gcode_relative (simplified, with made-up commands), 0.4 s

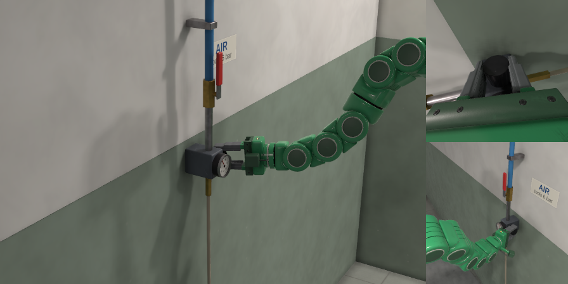R 832 156 1045, 95 30 -9, -10 1 -100, 40. Camera -24 1705 1769, 46 -81 -36, -87 -49 1

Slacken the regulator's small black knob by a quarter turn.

G91 G1 X-0.2 Y0.0 Z-0.5 A-0.6 B-13.4 C0.0 S0.0
